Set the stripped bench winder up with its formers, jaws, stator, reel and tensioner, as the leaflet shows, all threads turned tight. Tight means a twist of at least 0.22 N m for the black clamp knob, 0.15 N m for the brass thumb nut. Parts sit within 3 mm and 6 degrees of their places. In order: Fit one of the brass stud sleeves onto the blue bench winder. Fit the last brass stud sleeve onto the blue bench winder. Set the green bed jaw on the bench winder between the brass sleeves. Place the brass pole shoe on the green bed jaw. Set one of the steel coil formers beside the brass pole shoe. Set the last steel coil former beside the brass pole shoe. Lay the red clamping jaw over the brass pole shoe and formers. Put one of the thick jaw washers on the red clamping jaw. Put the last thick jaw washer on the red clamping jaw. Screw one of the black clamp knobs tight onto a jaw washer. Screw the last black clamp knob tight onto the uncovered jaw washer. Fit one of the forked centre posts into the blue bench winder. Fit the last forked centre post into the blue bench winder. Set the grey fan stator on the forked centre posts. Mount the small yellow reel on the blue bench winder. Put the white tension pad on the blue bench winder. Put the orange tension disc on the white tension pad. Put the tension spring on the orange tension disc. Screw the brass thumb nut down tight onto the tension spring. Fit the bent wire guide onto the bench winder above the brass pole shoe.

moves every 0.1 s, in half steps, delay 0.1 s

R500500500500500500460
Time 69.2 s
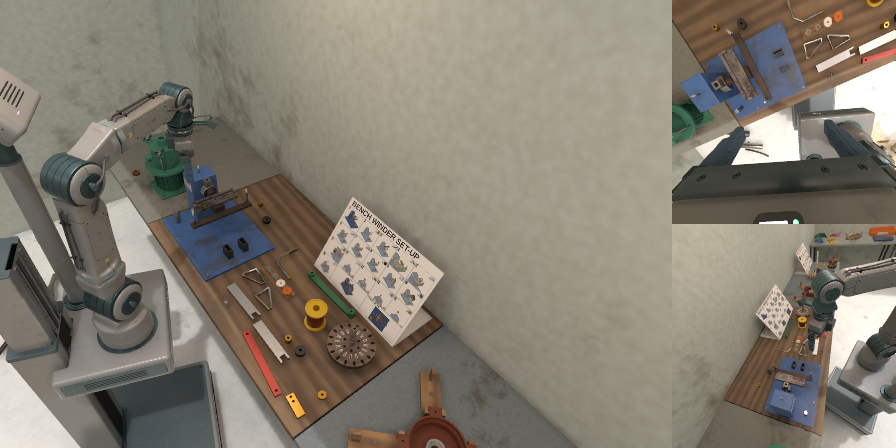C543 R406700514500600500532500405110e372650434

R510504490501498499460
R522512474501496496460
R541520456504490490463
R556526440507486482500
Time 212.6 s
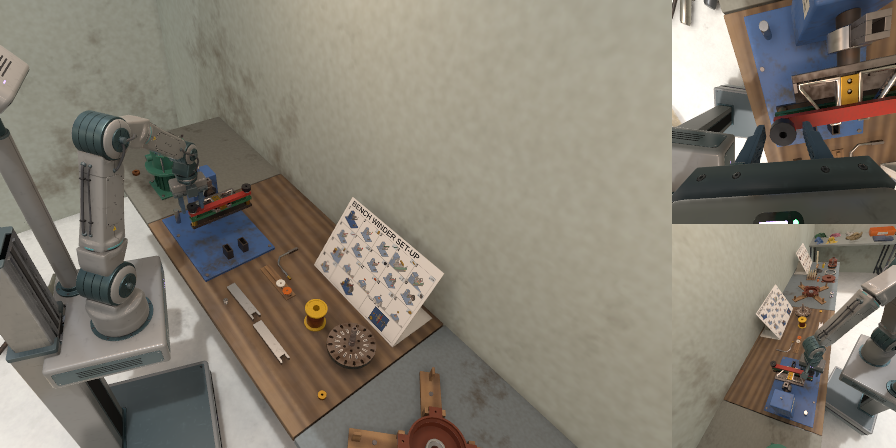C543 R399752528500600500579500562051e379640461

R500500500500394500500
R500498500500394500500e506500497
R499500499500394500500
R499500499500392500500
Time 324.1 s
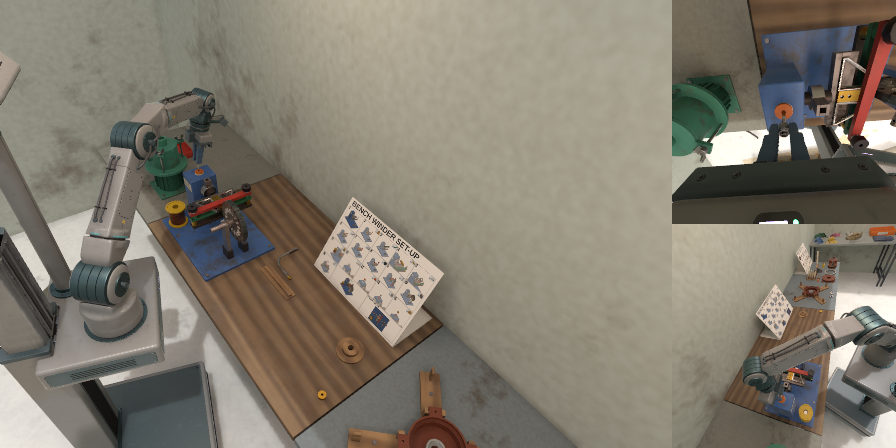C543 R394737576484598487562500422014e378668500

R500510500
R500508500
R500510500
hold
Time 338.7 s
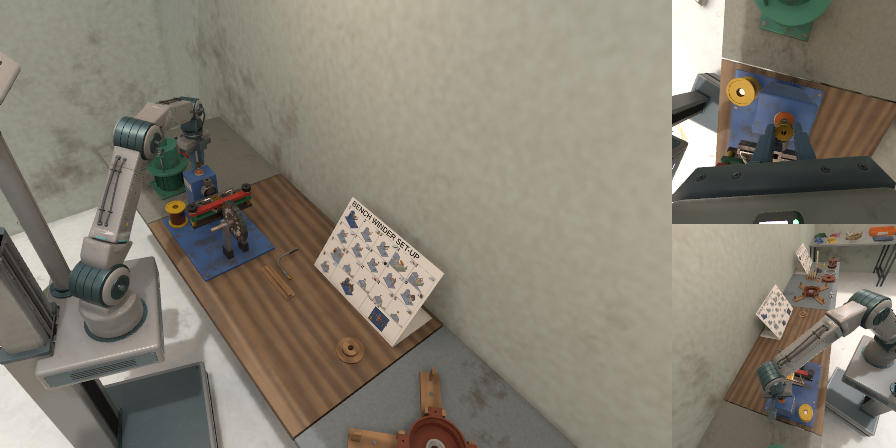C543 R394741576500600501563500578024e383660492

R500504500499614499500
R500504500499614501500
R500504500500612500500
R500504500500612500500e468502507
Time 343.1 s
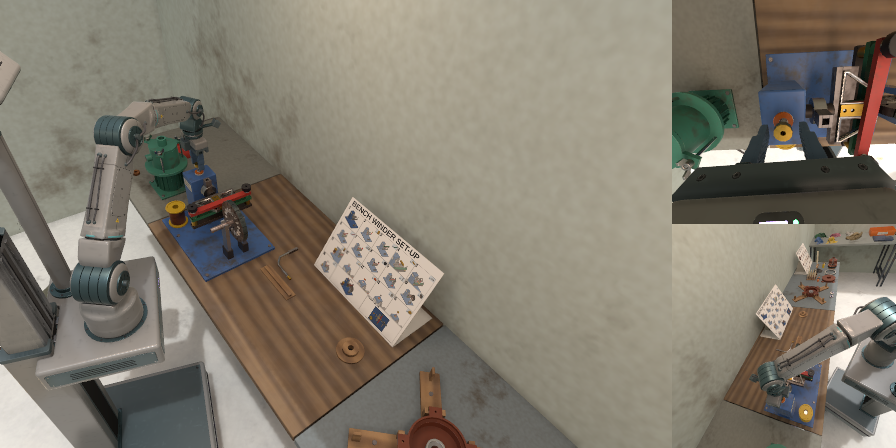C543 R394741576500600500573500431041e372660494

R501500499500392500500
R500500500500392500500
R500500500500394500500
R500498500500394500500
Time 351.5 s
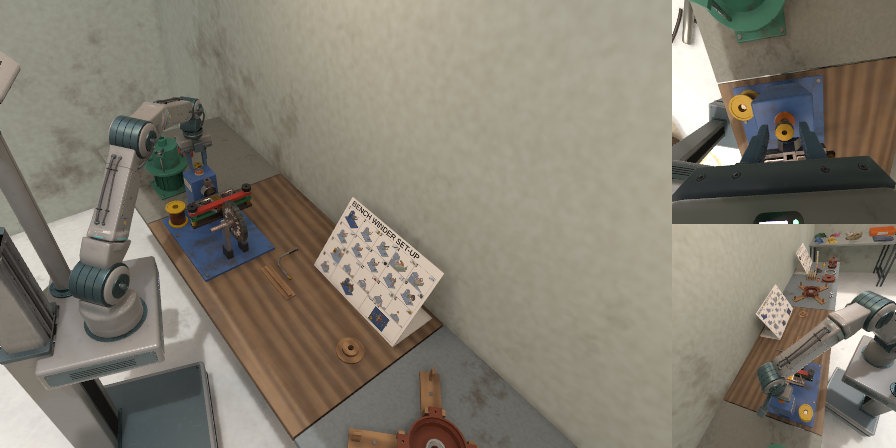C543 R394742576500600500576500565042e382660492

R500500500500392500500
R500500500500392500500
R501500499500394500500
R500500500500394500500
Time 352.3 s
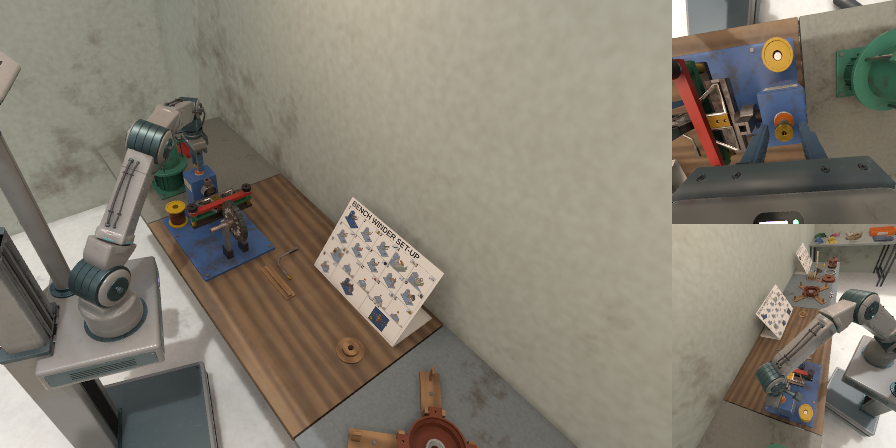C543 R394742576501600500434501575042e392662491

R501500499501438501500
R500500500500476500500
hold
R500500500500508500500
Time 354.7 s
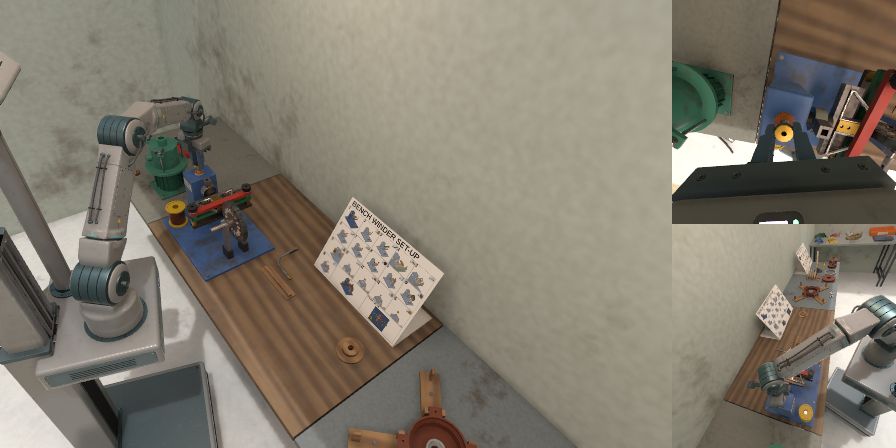C543 R394742576500600500577500437024e373660494

R500500497500606500500
R500500497500606500500e470506507
R500500497500606500500
R500500497500608500500
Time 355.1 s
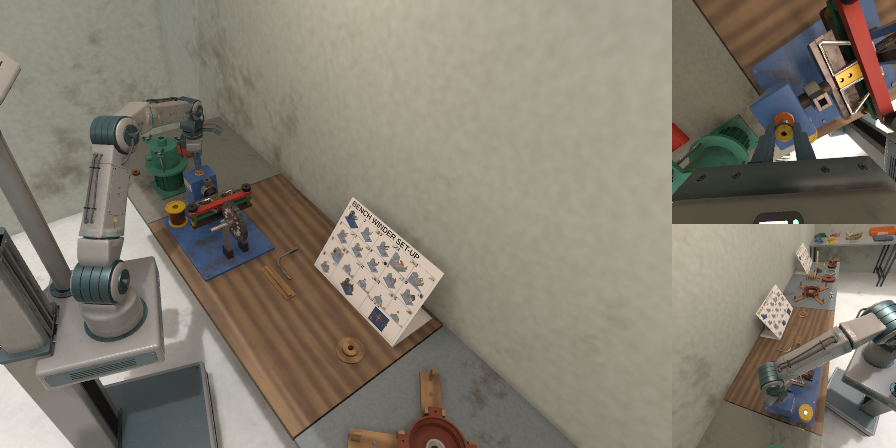C543 R394742576500600500510500401024e368661495

R499500499500608500500
R499500499500606500500
R499500499500606500500
R500500500500606500500
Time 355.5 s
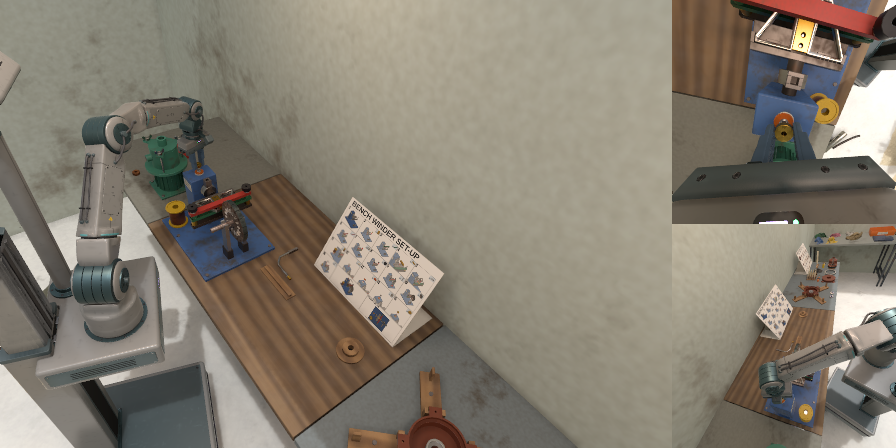C543 R394742576500600500437500423024e363662496

R500500500500606500500
R500500500500606500500
R500500500500606500500e472516512
R500500500500600500500
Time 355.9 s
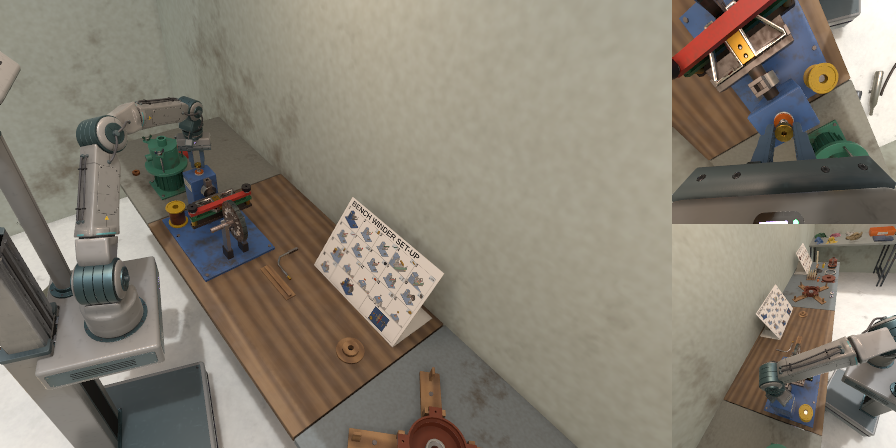C543 R394742576500600500401500490024e358664498

R500498500500564500500
hold
hold
R500498500500500500500
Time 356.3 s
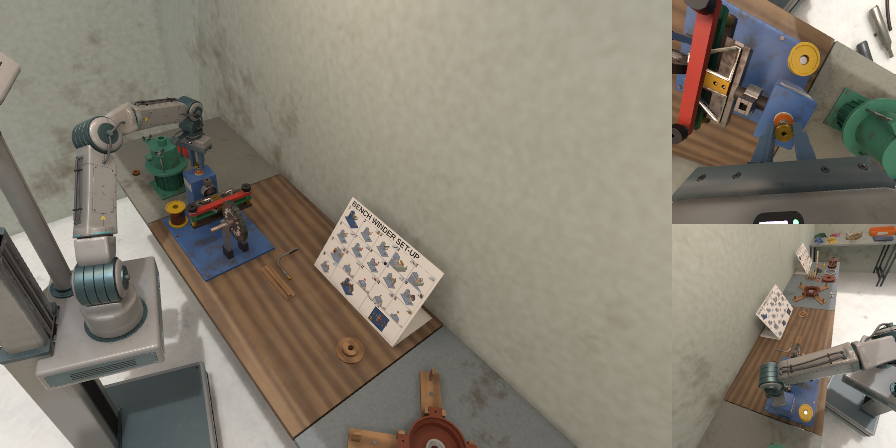C543 R394742576500600500407500537024e354666499

hold
R500498500500500500518
hold
hold
hold
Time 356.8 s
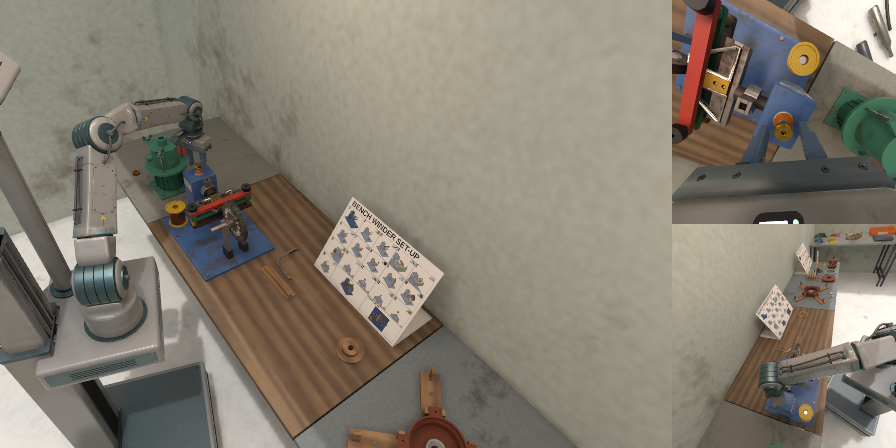C543 R394742576500600500407500537042e354666499

R501502499500492500500
R501502499500456500500
R501500499500418500500
R501498499500398500500
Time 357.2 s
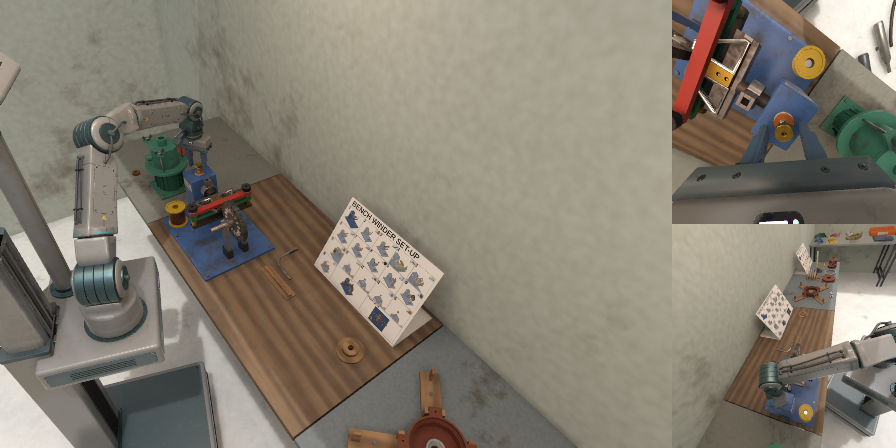C543 R394742576500600500401500516042e355666499

R500500500500394500500
R500500500500394500500
R500500500500394500500
R500498500500394500500
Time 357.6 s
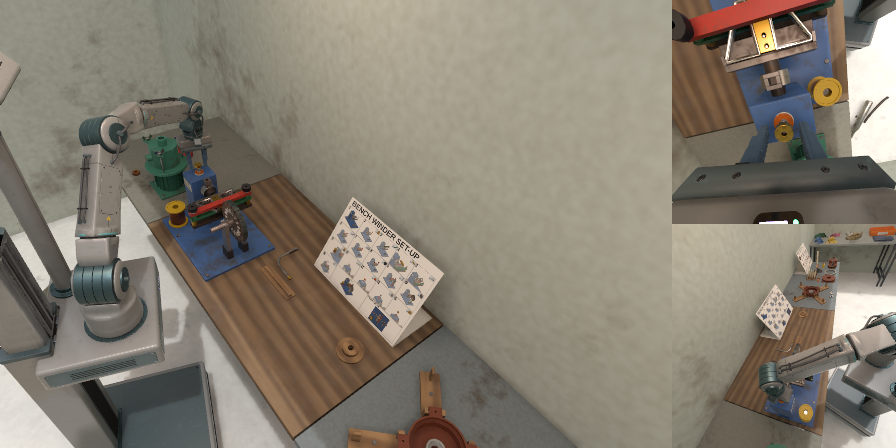C543 R394742576500600500418500442042e361663497

R500498500500394500500e518492496
R499500499500394500500
R499500499499392501500
R501500499499392501500
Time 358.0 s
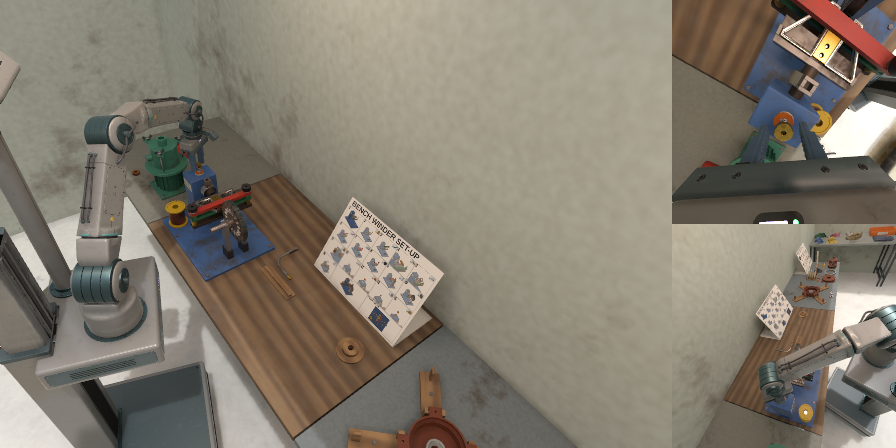C543 R393742576501600500483500401042e365661496

R503498500500394500500
R500498500501394501500
R499500499501394501500
R501500499500394500500
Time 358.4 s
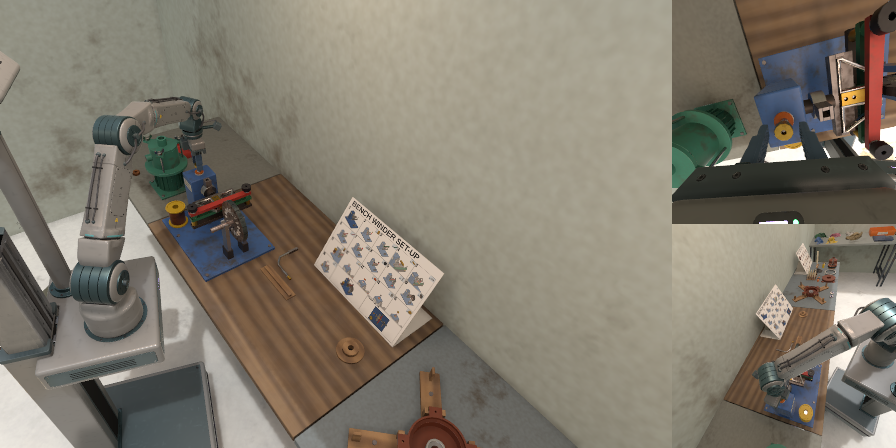C543 R394742576500600500558500419042e371660494

R500500500500394500500
R500500500500394500500e517500497
R500500500500394500500
R499498499500394500500
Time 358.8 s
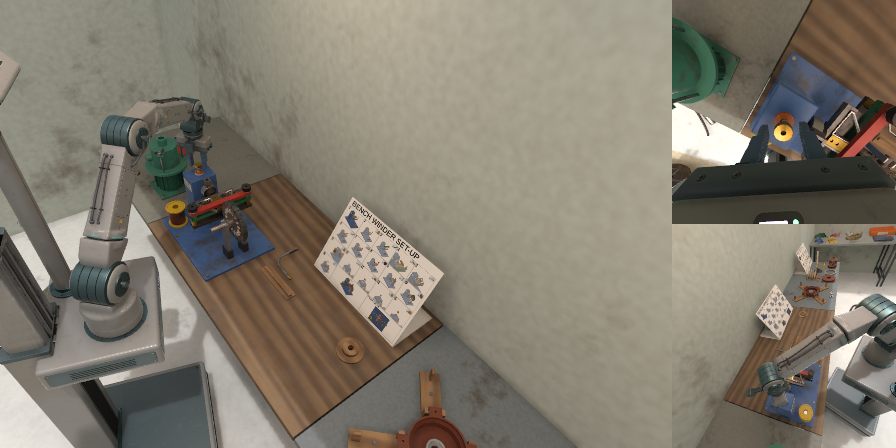C543 R394742576500600500599500483042e376660493

R500498500500394500500
R501500499500394500500
R500500500500394500500
R500500500500394500500
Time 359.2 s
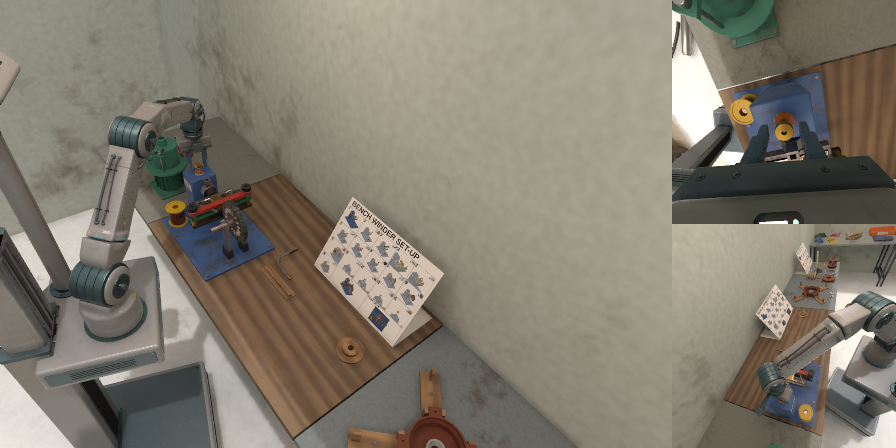C543 R394742576500600500576500565042e382660492

R501500499500392500500
R501500499500392500500
R500500500500394500500
R499500499500394500500e518504498
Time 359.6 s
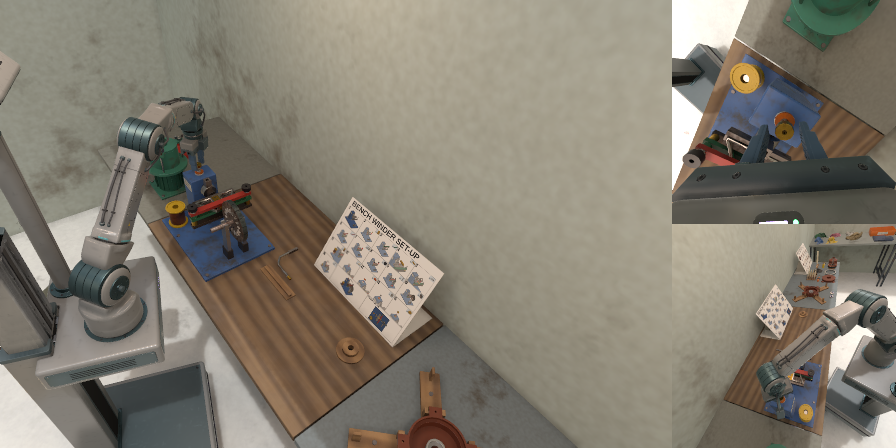C543 R394742576501600500516500599042e386660492

R500500500500394500500
R500500500500394500500
R500500500501394501500
R500500500499394501500
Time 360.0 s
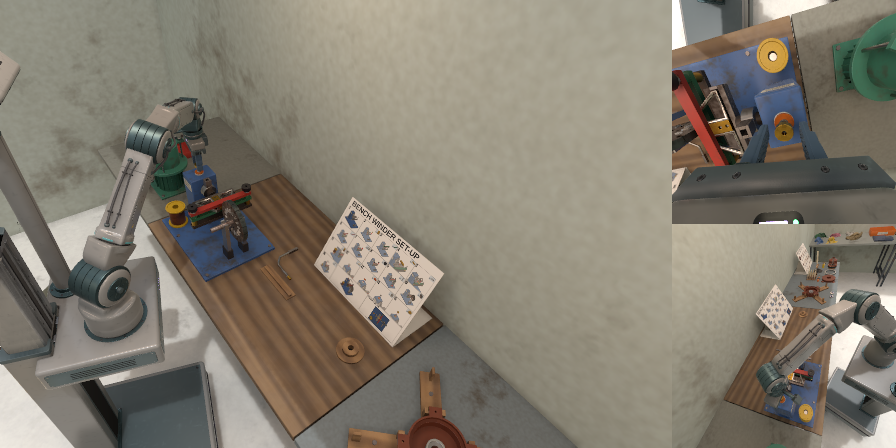C543 R394742576501600500442501582042e391662491

R500500497500400500479
R500500500500438500500
R500498500500478500500
R500498500500496500500
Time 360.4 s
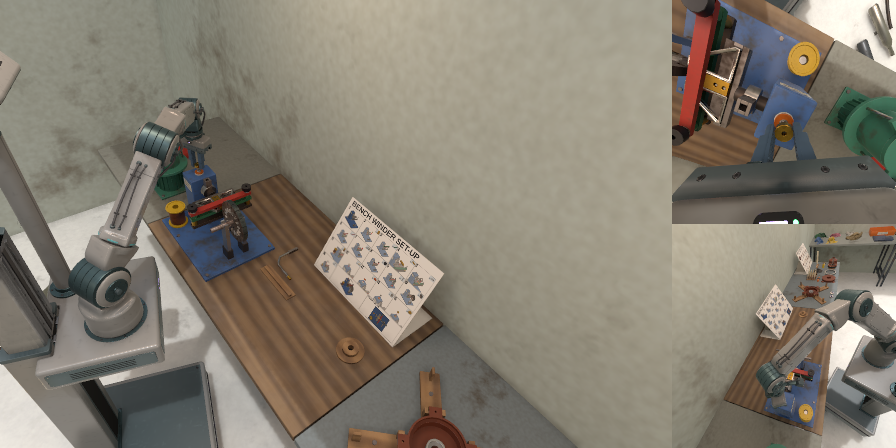C543 R394742576501600500407501537024e396663491

R500498500501506501500
R500498500500544500500
R500498500500584500500
R500498500500604500500
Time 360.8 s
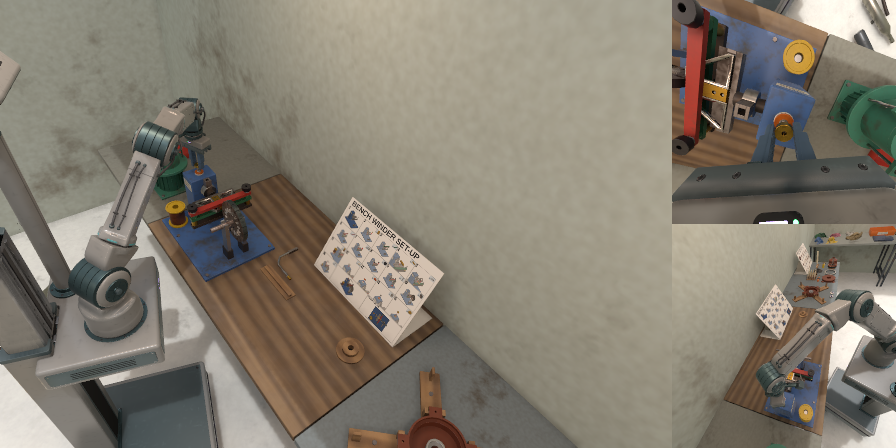C543 R394742576500600500423500563024e394663491

R501498499500606500500
R501498499500606500500e467490502
R501498499499606499500
R501498499499606499500
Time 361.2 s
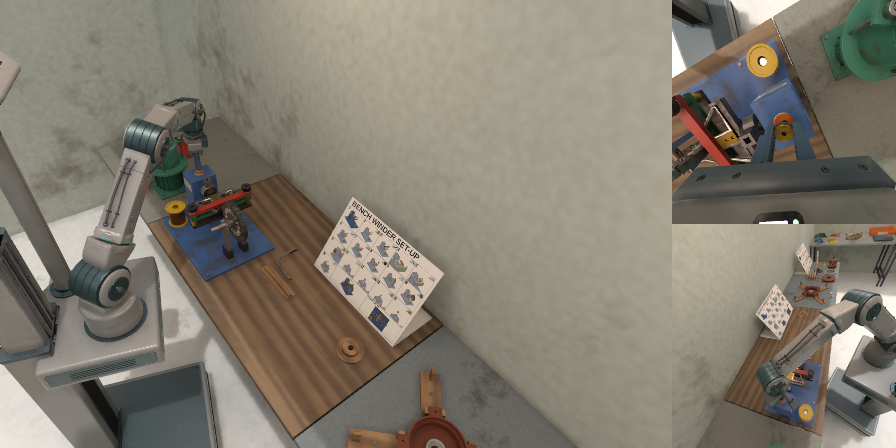C543 R394742576500600500480500598024e390661491

R501498499499608499500
R501498499499608499500
R500500497499606499500
R500500497500606500500
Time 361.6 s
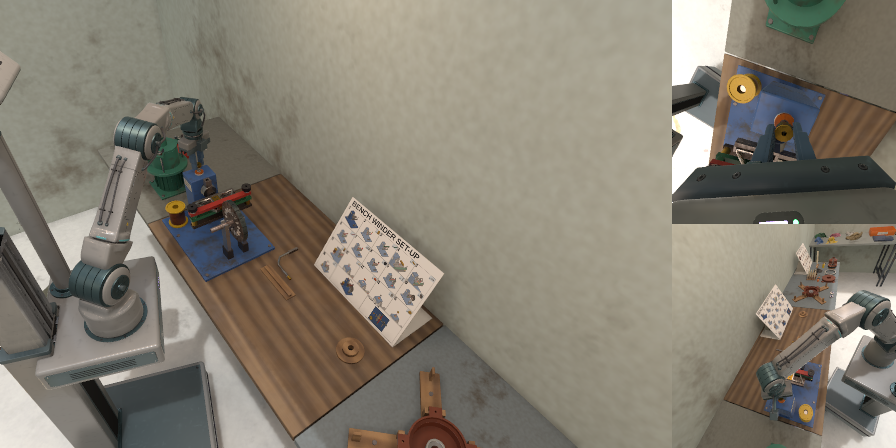C543 R394742576500600500556500583024e384660492

R500500497500606500500
R500500497499606499500
R500500497499606499500
R500500497500608500500
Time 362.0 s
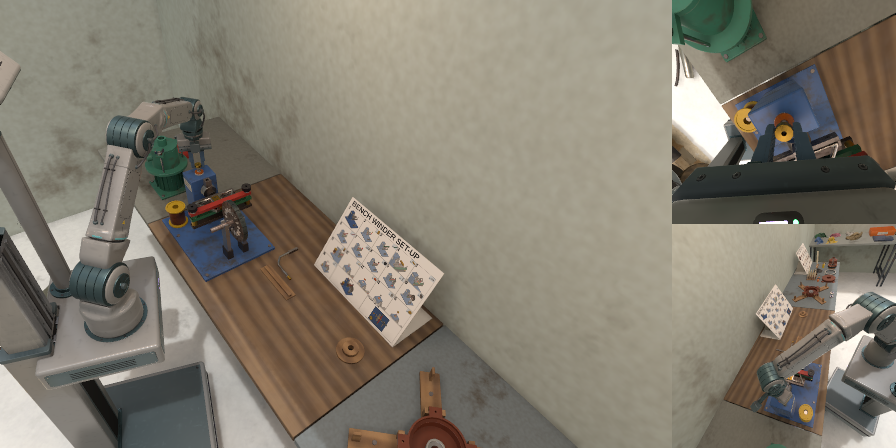C543 R394742576500600500598500520024e379660493

R500498497500608500500
R500498497500606500500
R500498497499606501500e470504507
R500498497499606501500
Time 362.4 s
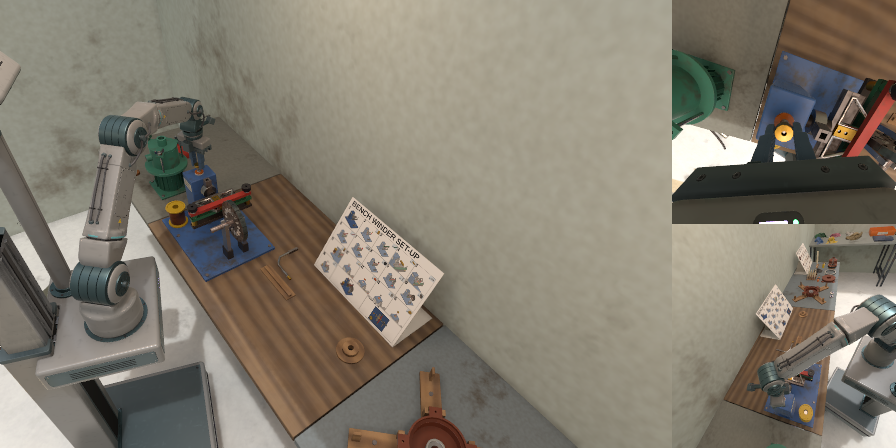C543 R394742576500600500583500445024e375660493

R500498497499606499500
R500498497499606499500
R500500497499606499500
R500500497500606500500
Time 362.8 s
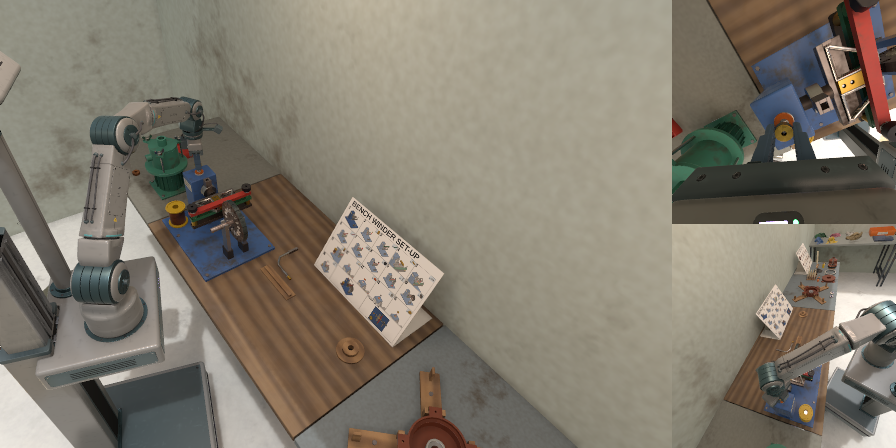C543 R394742576500600500520500402024e369661495

R500500497500608500500
R499498499500608500500
R499498499500606500500
R499498499500606500500
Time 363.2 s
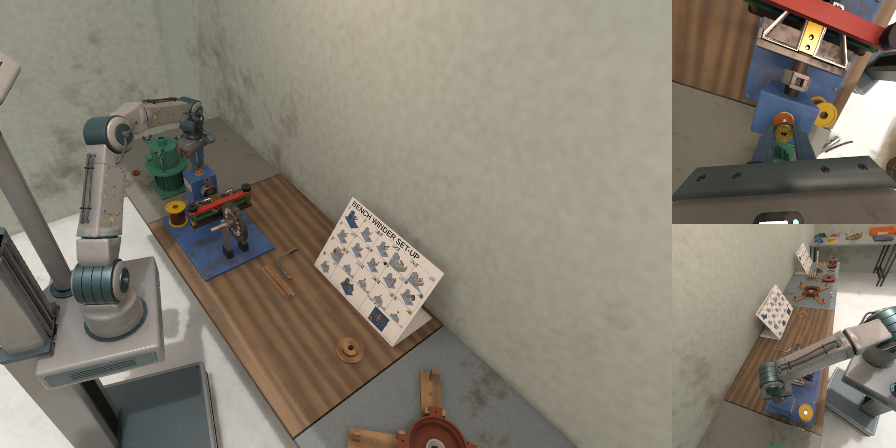C543 R394742576500600500444500417024e364662496

R499498499500606500500e470512510
R499498499500606500500
R500498500499606499500
R499498499499606499500
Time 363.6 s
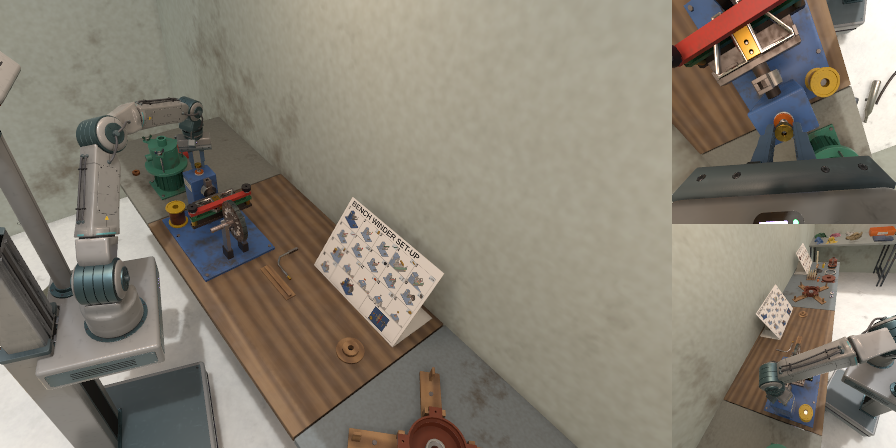C543 R394742576500600500402500480024e358664498

R499498499500600500500
R499498499500564500500
hold
hold
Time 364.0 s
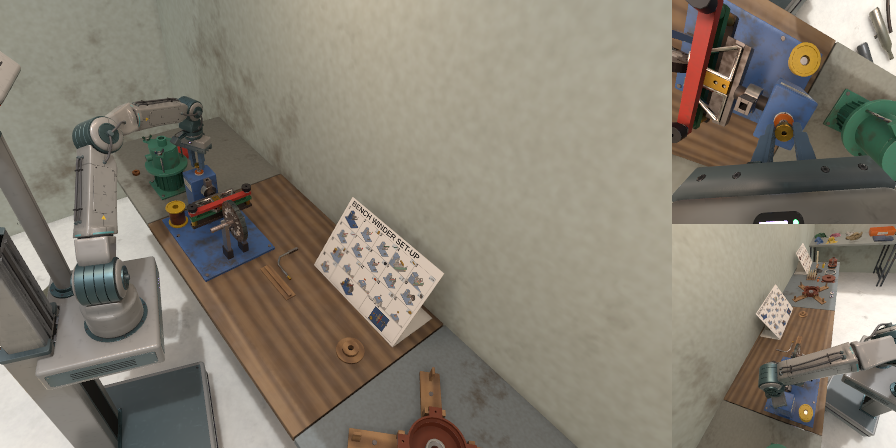C543 R394742576500600500407500537024e354667499

R500498500500500500500
hold
R500498500500500500518
hold
hold
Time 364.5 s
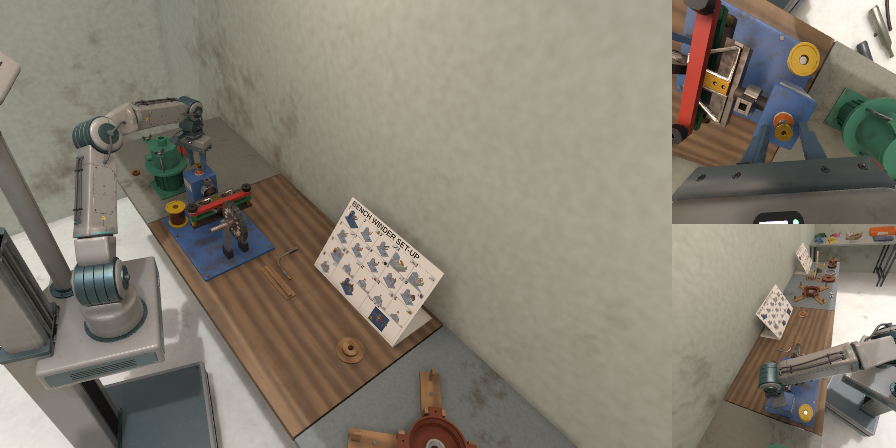C543 R393742576500600500407500537042e354667499

hold
R501500499500492500500
R501500499500456500500
R501500499500418500500
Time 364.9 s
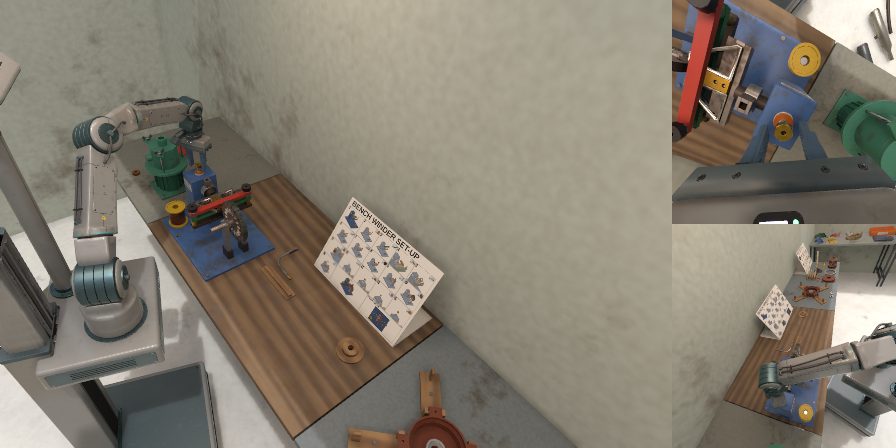C543 R393742576500600500405500531042e354667499

R501500499500398500500
R500500500500394500500
R500500500500394500500
R501500499500394500500e520490494
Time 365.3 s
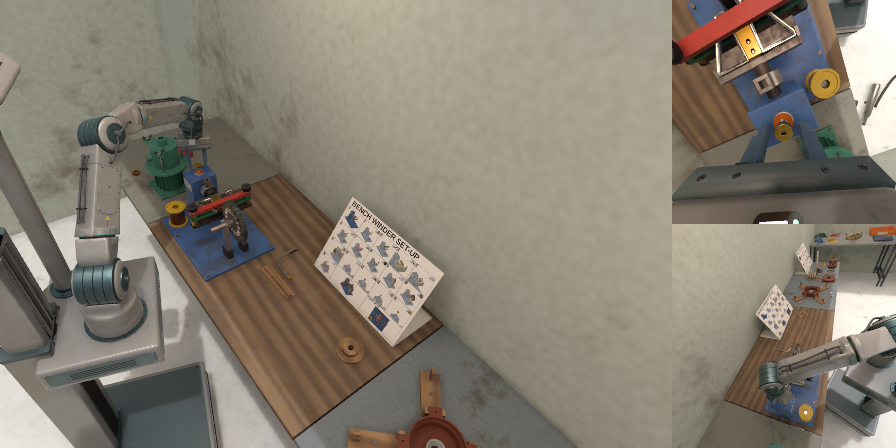C543 R394742576501600500409500459042e359664498

R499500499501392501500
R499498499501392501500
R501498499500394500500
R500500500500394500500
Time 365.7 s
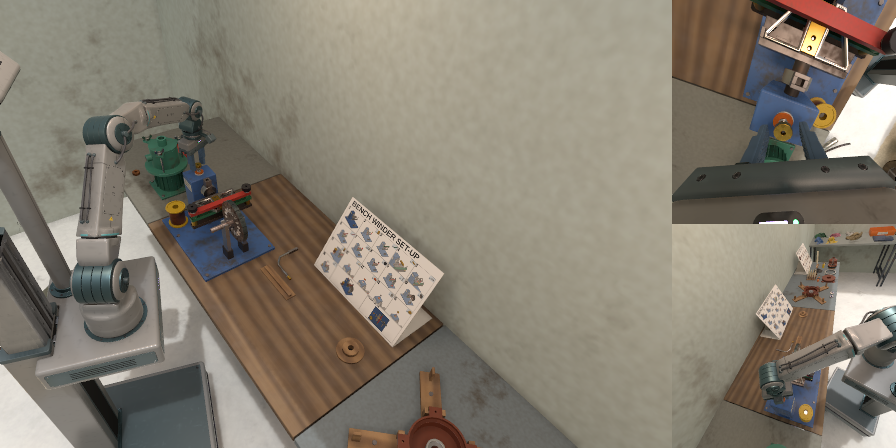C543 R394742576500600500474500403042e365661495

R499500501499394501500
R500498500500402500477
R501500499500438500500
R501500499500476500500
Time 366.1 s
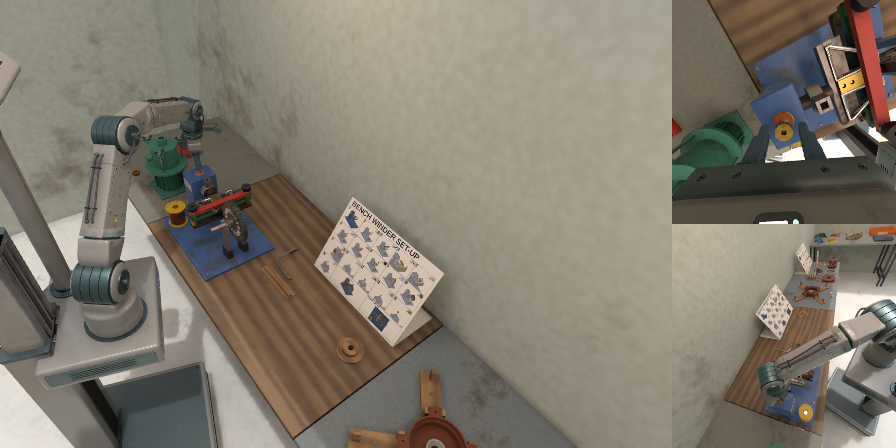C543 R394742576500600500536500407025e370661495

hold
R500500497500508500500
R500500497500542500494
R500500497499576501500e476506507
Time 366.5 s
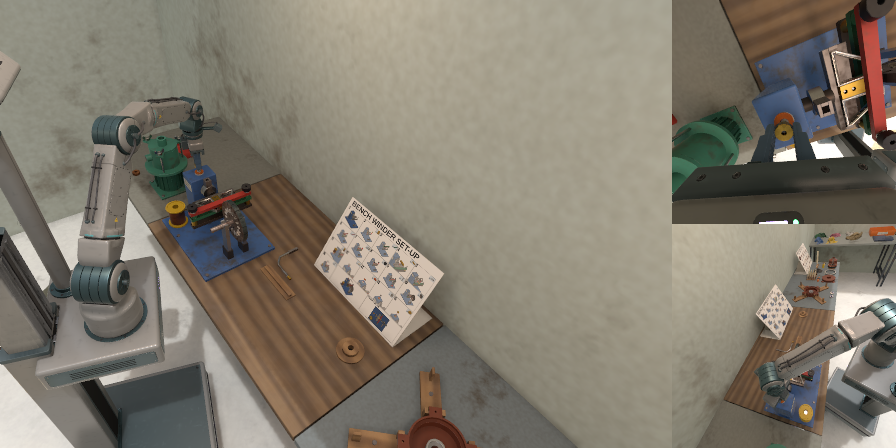C543 R394742576500600500535500406023e370660494

R500500497499594501500
R499500499499600499500
R499500499499600499500
R499500499500592500500
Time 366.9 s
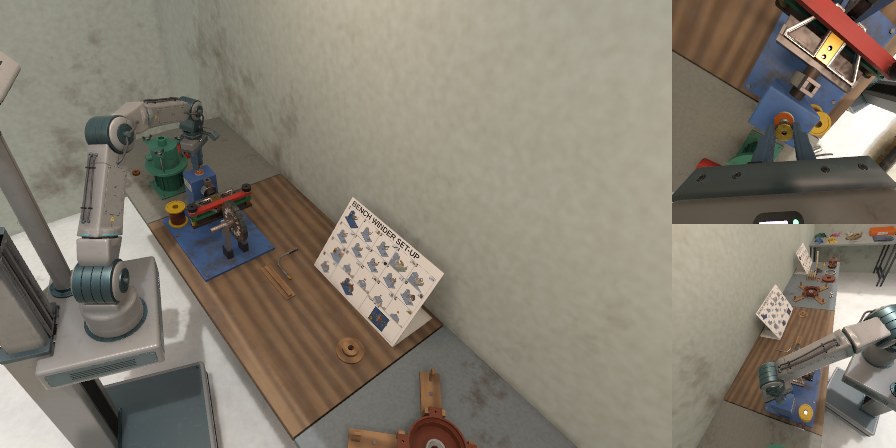C543 R394742576500600500468500405024e365661496

R500500497500560500500
hold
hold
hold
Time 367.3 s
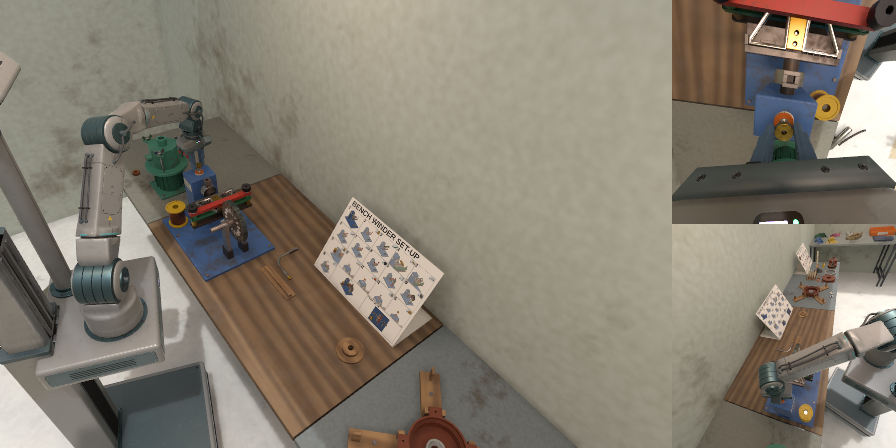C543 R394742576500600500438500422025e362662496

R500500497500530500500
R500500497499554501500
R499500499499542501500
hold
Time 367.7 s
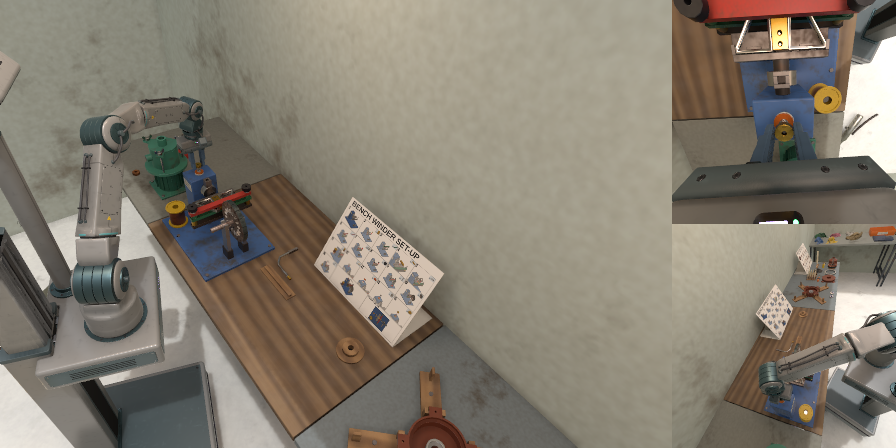C543 R394742576500600500421500439025e361663497

hold
hold
R500500500500528500500
R500500500500552500500
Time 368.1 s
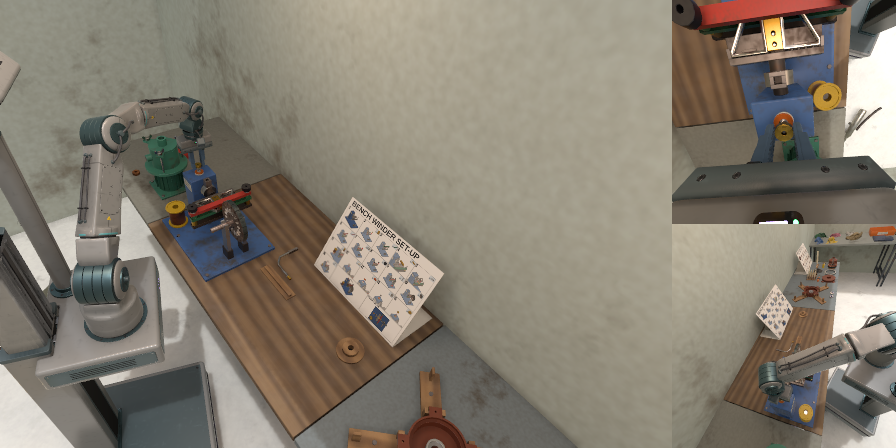C543 R394742576500600500418500443024e361663497

R500500500500542500500
hold
R500500497
hold
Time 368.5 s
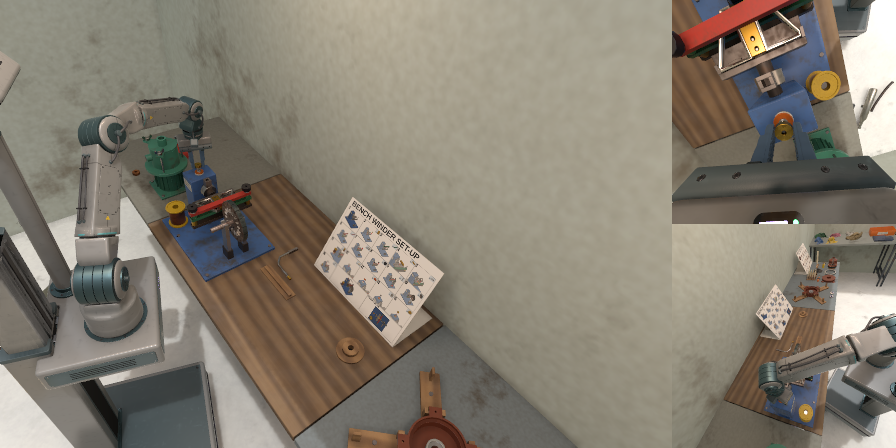C543 R394742576500600500407500463024e360664498

R500500497499506499500
R500500497499530499500
R500500497500552500500
R499500499500542500500
R500500500500518500490
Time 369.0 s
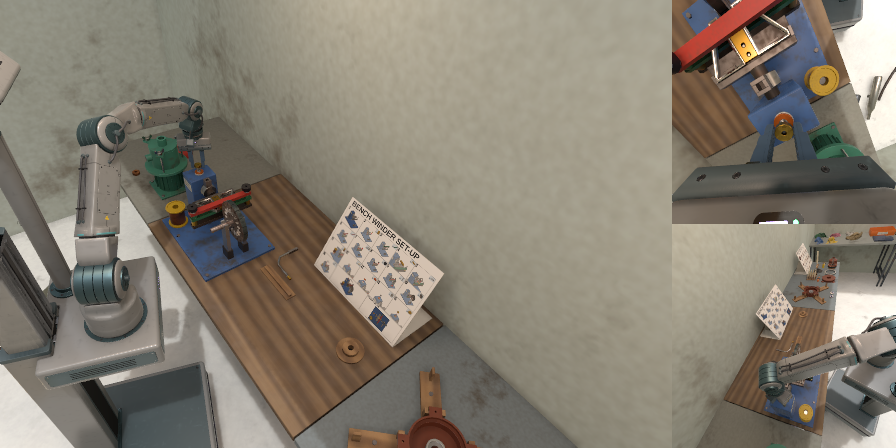C543 R394742576500600500402500481025e358664498

hold
hold
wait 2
R500500500500502500514
hold
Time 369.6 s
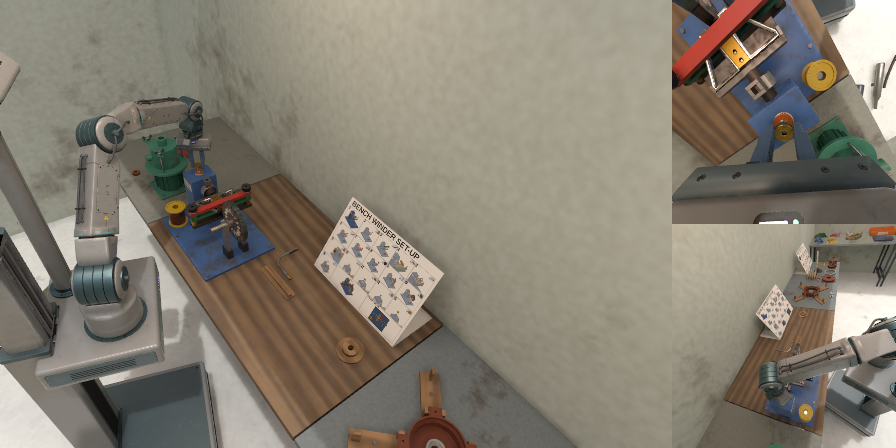C543 R394742576500600500401500488025e358664498

R500500500500500500500
hold
R500486500
R500462500
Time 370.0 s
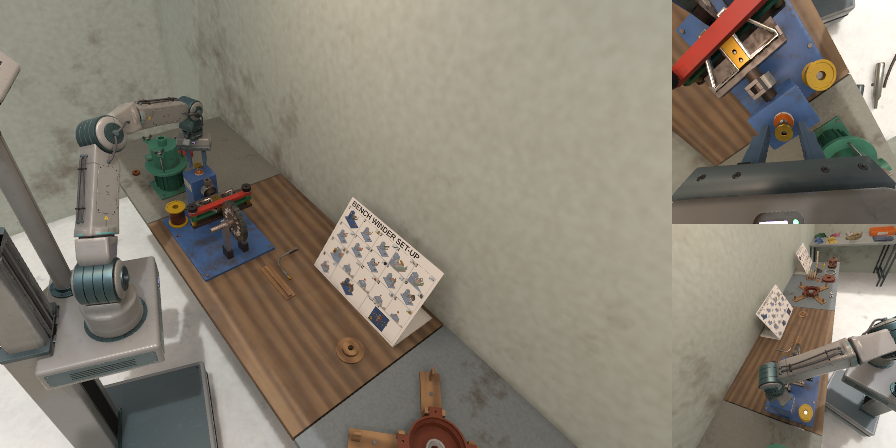C543 R394742576500600500401500489039e358665498

R507446496500498500489
R518448490500492500500
R541464481500484500500
R568484468500472500500e530486487
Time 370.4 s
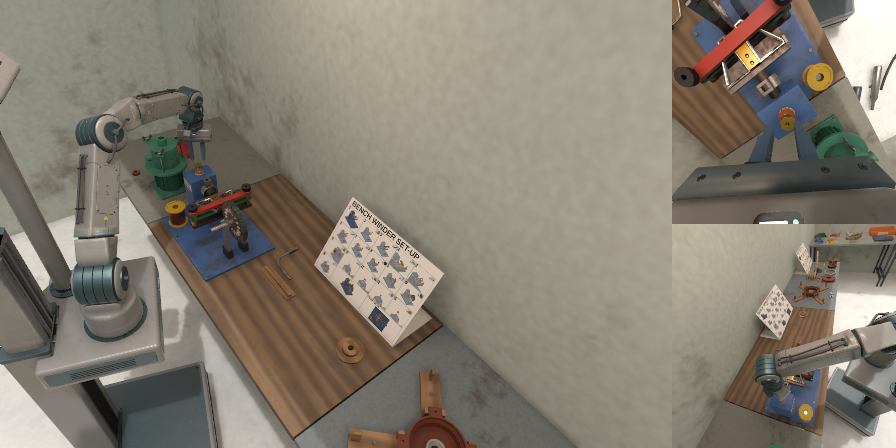C543 R396732575500600500401500485028e359662496

R594504455500460500500e541486487
R610516448500450500500e552488487
R613524445500444500500e558490487
R611530444500438500500e561494487
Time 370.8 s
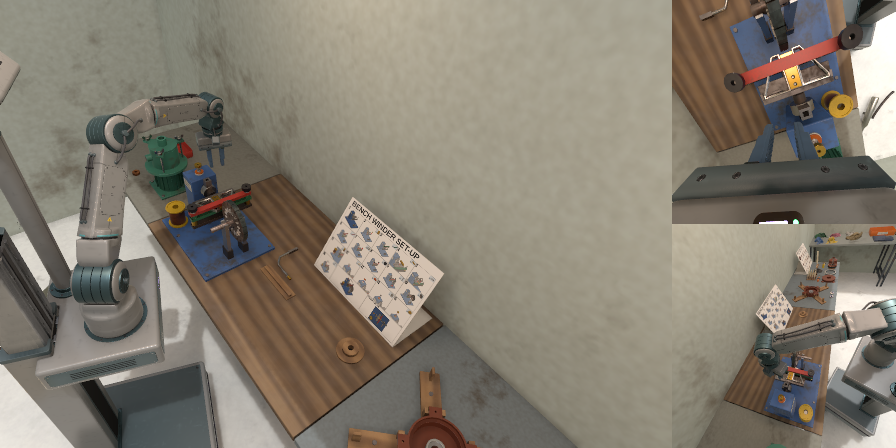C543 R417733566500600500411500455028e368659493

R608534441500434500500e563496487
R607540439500430500500e565500488
R604546437500428500500e565504488
R601552439500428500500
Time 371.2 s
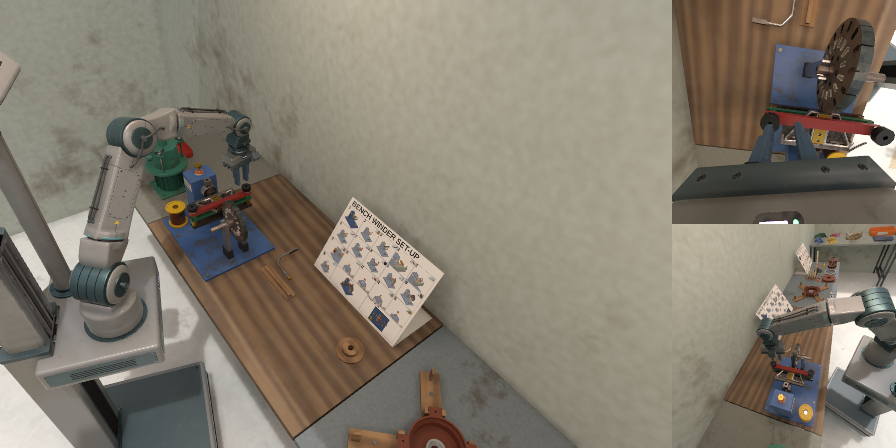C543 R440741553500600500443500418028e381658490

R600556441500428500500
R600560444500426500500
R597566447500428500500
R596570451500432500500
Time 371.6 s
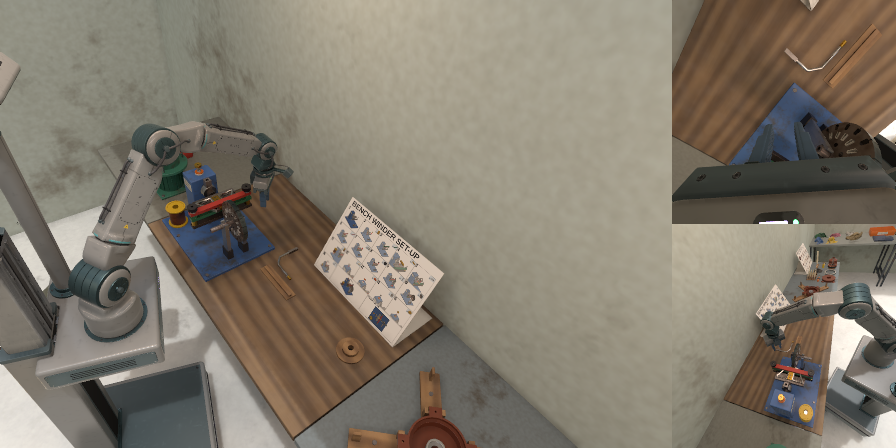C543 R461753541500600500492500400028e397662488

R591576455500436500500
R586586458500438500500
R569592467501444499500
R544598478501454499500
